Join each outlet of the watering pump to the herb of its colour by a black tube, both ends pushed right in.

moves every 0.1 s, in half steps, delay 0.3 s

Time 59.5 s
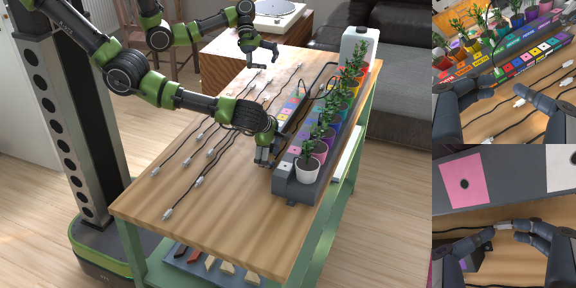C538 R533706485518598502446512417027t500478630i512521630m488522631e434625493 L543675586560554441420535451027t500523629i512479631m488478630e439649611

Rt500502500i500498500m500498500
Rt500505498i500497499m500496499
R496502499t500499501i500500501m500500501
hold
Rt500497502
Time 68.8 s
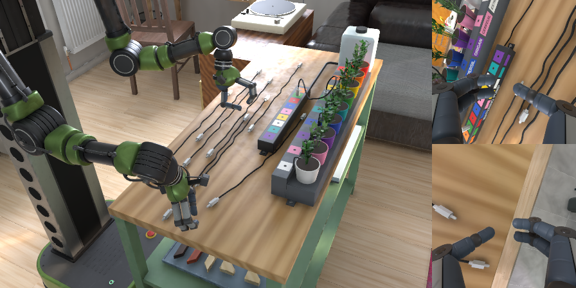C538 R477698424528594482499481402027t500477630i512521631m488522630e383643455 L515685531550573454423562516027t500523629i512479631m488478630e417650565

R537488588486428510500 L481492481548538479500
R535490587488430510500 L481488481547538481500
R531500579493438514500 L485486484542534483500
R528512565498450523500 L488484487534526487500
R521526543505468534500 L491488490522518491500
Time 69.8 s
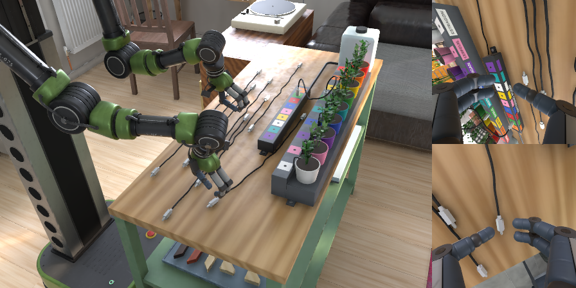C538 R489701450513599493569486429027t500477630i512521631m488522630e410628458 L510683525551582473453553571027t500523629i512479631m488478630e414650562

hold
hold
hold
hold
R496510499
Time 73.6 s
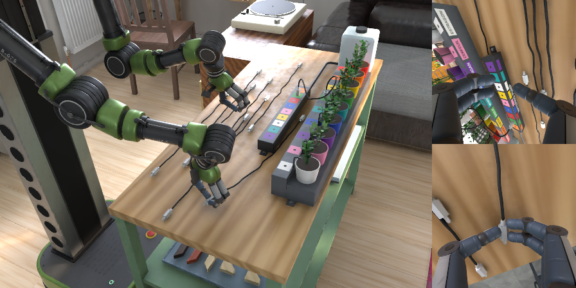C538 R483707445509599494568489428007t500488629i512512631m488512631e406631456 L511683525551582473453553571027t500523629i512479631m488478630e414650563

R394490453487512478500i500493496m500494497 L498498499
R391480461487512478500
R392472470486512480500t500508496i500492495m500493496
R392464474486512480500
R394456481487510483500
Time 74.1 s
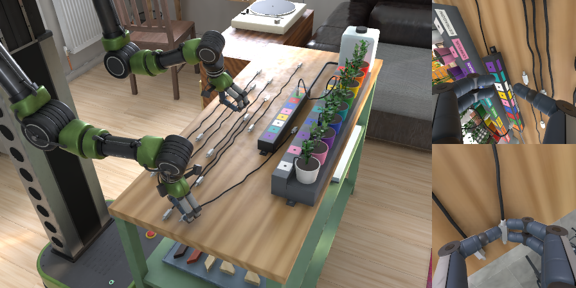C538 R463707432525595484558472424007t500488629i512512631m488512631e379645459 L510683525551582473453553571027t500523629i512479631m488478630e414650562

R394450487486510485500 L498498499
R396446493486510485500
R401444492486510486500 L498500495
R408446484485508488500 L497504478499500502500
R415454470484506490500 L499510455497502503500
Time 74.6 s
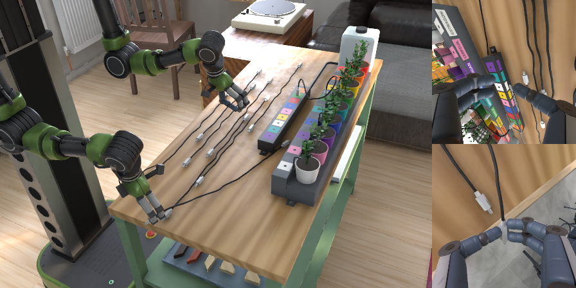C538 R445700428535590475549460423006t500488629i512512631m488512631e355650468 L510683525551582473453553571027t500523629i512479631m488478630e414650562

R423466449483504494500 L497518425495502507500
R427478431482504498500 L494526398494504511500
R428486421483502500500 L486528380493504513500
R425490418482500504500 L478530371493504514500
R418492422483500507500 L471528368493504514500
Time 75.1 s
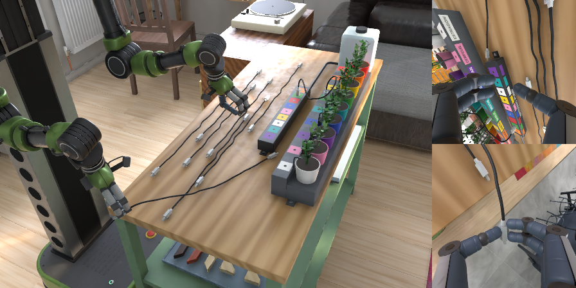C538 R428690422540584464542448425006t500488629i512512631m488512631e342650477 L510685517549582471452553570027t500523629i512479631m488478630e418649559

R414490427483500507500 L464526368495504515500
R410490431484500509500 L456524369496504516500
R408490437484498509500 L448522373496502516500
R415494442483498507500 L445524382500502517500
R427496444480496501500i500491494 L446528396502502518500
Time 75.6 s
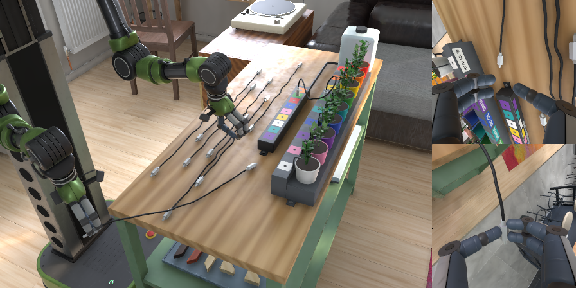C538 R413688406538581455543441432006t500488629i512512631m488512631e341649481 L506691492540585467449551569027t500523629i512479631m488478630e426646549

R456498446476492491500 L459536424507502517500
R482500449471488481500 L473544452511502517500
R502500458472488477500 L485542478510500514500
R509496469476490479500 L493534491509500512500
R508496484484494486500 L496520499506500506500
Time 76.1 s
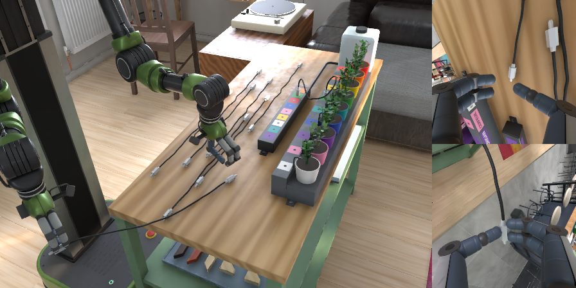C538 R399687393540574446545433441006t500488629i512512631m488512631e341648487 L497697470530590468444544571027t500523629i512479631m488478630e431642538

hold
hold
L499500504
hold
hold
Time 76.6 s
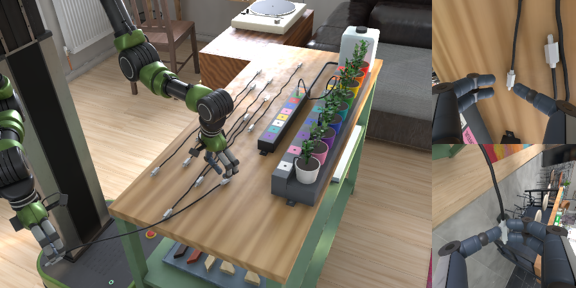C538 R401687388551562440540422453006t500488629i512512631m488512631e341648490 L495703468524593473442536573027t500523629i512479631m488478630e434639534

L499500502
hold
R501498503
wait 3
L499510502509500510500
L497520503519500518500
L497528501527500525500
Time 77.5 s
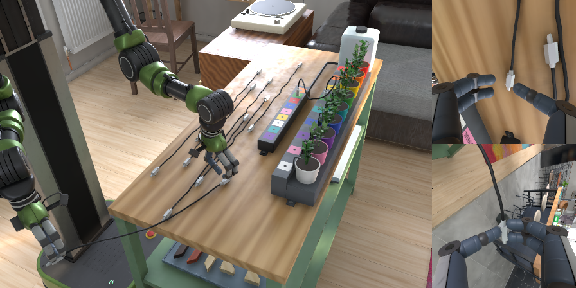C538 R401687388551562440540421453006t500488629i512512631m488512631e341648490 L495703468524593473442536573027t500523629i512479631m488478630e434639534

Rt500507497 L497530501531500526500
L499526502527500525500
L499520502523500519500t500496500i500504500m500504500
L497512503514500514500t500495500i500505500m500505500
L497506503510500508500t500495500i500505500
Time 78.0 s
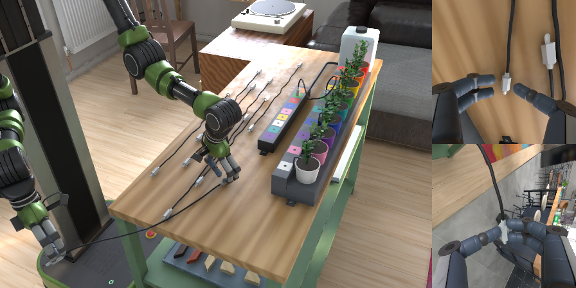C538 R401687388551562440540421453007t500488629i512512631m488512631e341648490 L495708469512598486439518577027t500523629i512479631m488478630e443630524

Lt500495500i500505500m500505500
Lt500495500i500505500m500505500
Lt500495500i500505500m500505500
Lt500495500i500505500m500505500
Lt500499500i500502500m500505500
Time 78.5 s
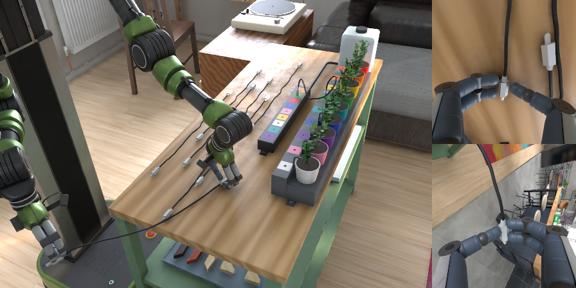C538 R401687388551562440540421453007t500488629i512512631m488512631e341648490 L495710469504600495438506578014t500516629i512485631m488484630e449623518

Lt500497498i500502498m500501499
Lt500494495i500505496m500503497
Lt500491494i500507496m500505496
hold
Lm500506497
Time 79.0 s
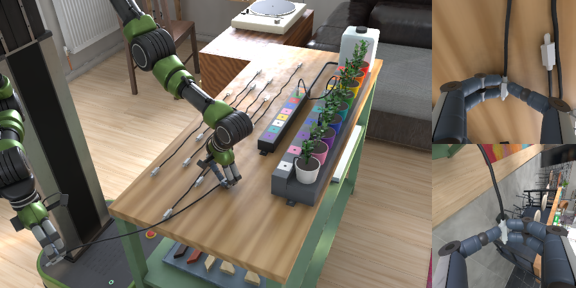C538 R401687388551562440540421453007t500488629i512512631m488512631e341648490 L495710469504600496438506578008t500513630i512488631m488488631e449623518

Lt500494497i500508496
hold
L499498504
L501498504
hold
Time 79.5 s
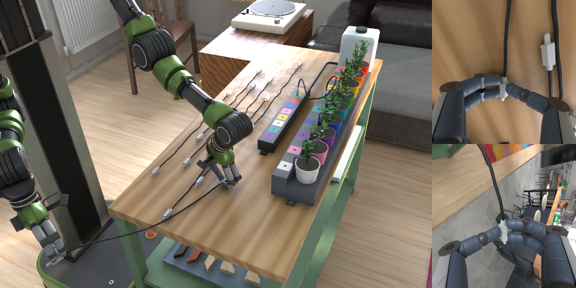C538 R401687388551562440540421453007t500488629i512512631m488512631e341648490 L495710469504600495438506578006t500511628i512488631m488487630e449623518

Ri500490493
hold
hold
L502498501495500496500
R501498504 L502496501489500490500
L502486501479500482500
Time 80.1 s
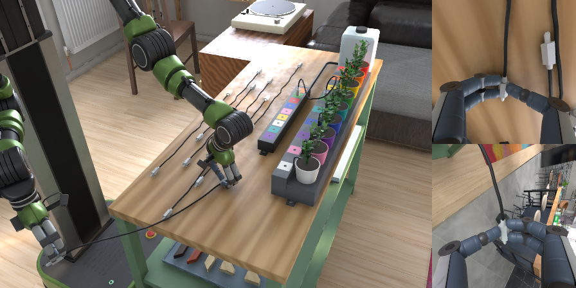C538 R401687388551562440540421453007t500488629i512512631m488512631e341648490 L495710469504600495438506578006t500511628i512488631m488487630e449623518

R503498503501500498500 L499476504471498475500
R511498504506500496500 L495464513465492475500t500495498i500508495m500507496
R526496503510502489500 L494460521459482477500
R549494505519502481500 L497460531457468484500
R569492508528502476500 L502462535454458492500
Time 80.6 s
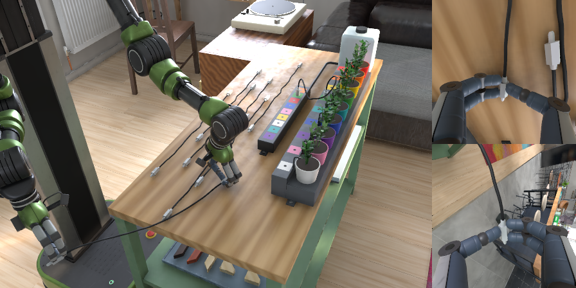C538 R402687388551562440540421453007t500488629i512512631m488512631e341648490 L496708469514598485439521576006t500511628i512488631m488487630e440634528

R583490513533502474500 L505460540452450498500
R588486515537500473500 L504456542453446502500
R589478517538498471500 L498448546451444506500
R588474521540498472500 L493440549450442508500
R587468525541496474500 L487430553450444510500
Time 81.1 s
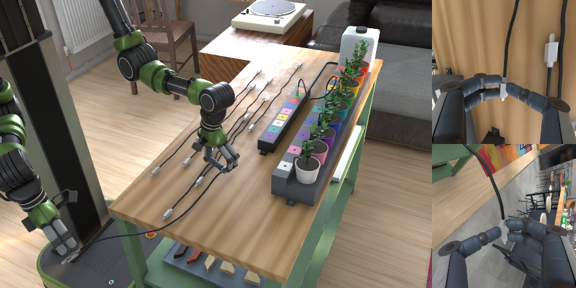C538 R413686390558564449529425440007t500488629i512512631m488512631e345650481 L496701474529588462426546549006t500511628i512488631m488488630e428645546

R585464529542492477500 L483422553451444512500
R582458532542490479500 L479414554450448514500
R576456531538488482500 L475414551452450515500
R560462528531490486500 L476424542461460514500
R543470522523492489500 L480440533471470511500
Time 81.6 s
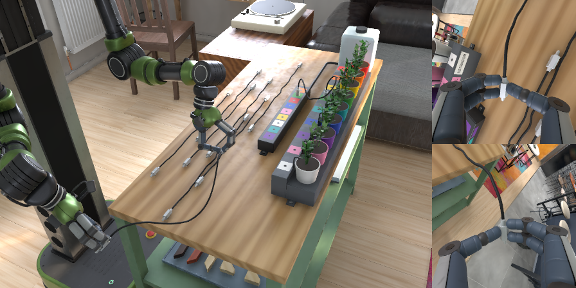C538 R432680396571564471519443420007t500488629i512512631m488512631e351650470 L494686484543574448413549497006t500511628i512488631m488488630e414650560

R525480513 L486462521
R512490508508496496500 L492482512490492503500
R503494503 Lt500495499i500509494
hold
hold
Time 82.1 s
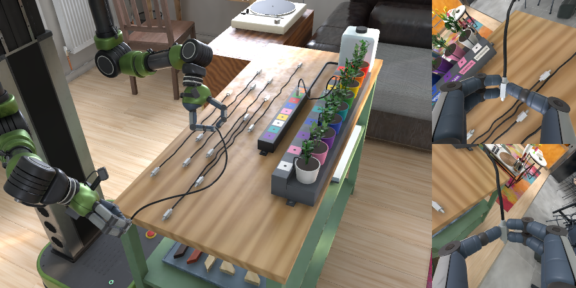C538 R441675400576563484519454413007t500488629i512512631m488512631e355650464 L491675490549567444413540471006t500511628i512488631m488488630e405650567

hold
hold
hold
B500502500
B500506500
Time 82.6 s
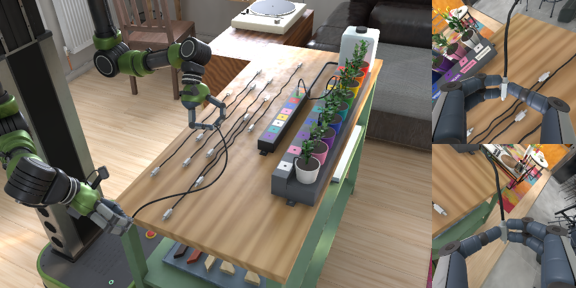C538 R441675400577563485520455413007t500488629i512512631m488512631e355650463 L491675490549566444413539470007t500513630i512488631m488488630e405650567

B500514499
B500522499
B500529499
B500536499
B500543499
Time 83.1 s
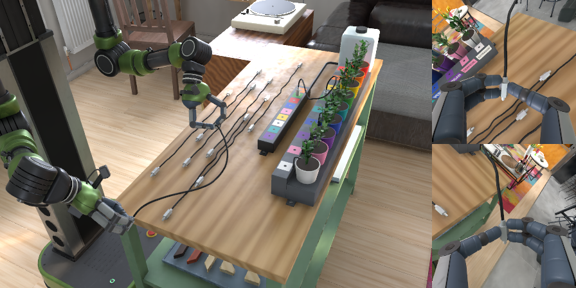C538 R443675404577562485519455413007t500488629i512512631m488512631e358650468 L493675494550566444413540470007t500513630i512488631m488488630e407650571

Lt500493496 B500548499
B500553499
L499498502 B500558498
B500563498
B500567498
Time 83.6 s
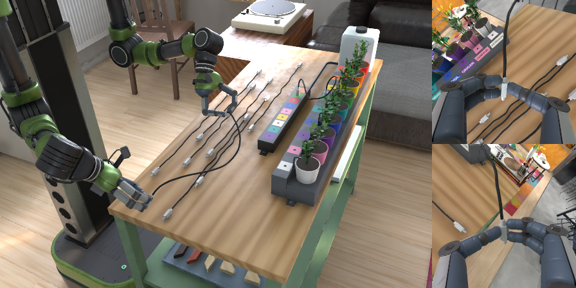C538 R453675422577563485519455413007t500488629i512512631m488512631e369650488 L503675512549566443413539470007t500512629i512488631m488488630e419650591

B500570498
B499571498
B499573498
B500574498
B500574498
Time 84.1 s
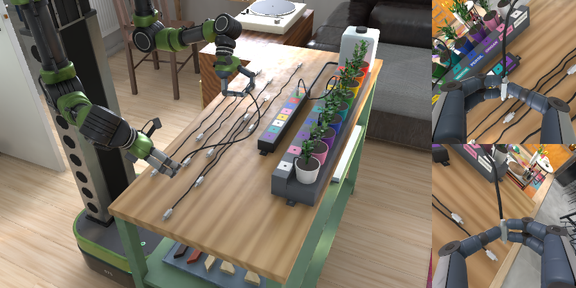C538 R471675455576563484519455413007t500488629i512512631m488512631e386650519 L522675544549566443413539471007t500512629i512488631m488488630e436650622

B500572498
B500570498
B500568498
B500565498
B500562498
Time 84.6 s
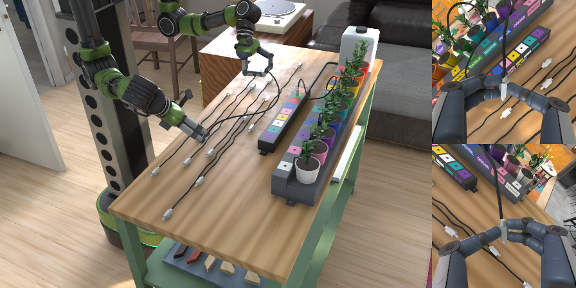C538 R488675485576563483518455413007t500488629i512512631m488512631e405650553 L539675574548566443413539472007t500512629i512488631m488488630e456650656

B500557498
B500552498
B500546499
B500540499
B500533499
